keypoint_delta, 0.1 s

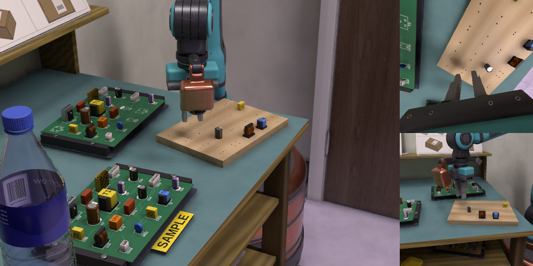R -27 662 1348, -1 100 0, 99 2 12, 24. Camera 1582, -1 46 89, 100 2 0

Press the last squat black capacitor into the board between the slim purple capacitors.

R548511500504501493501500505
